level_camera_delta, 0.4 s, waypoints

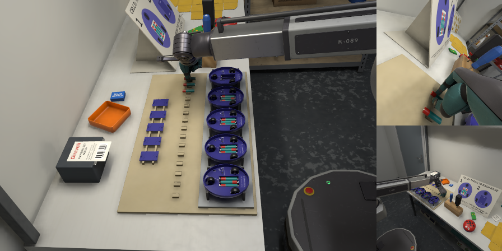R -73 750 1041, 0 100 0, 9 -1 100, 0, tips 15 39 121, 16 60 122, 6 33 77, -8 29 70, -17 31 61. Base. Camera 778, -7 69 72, 100 10 0

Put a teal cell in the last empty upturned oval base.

R501491500500500500501t500505499i500497499m500500497r500500496l501500499 B500500500
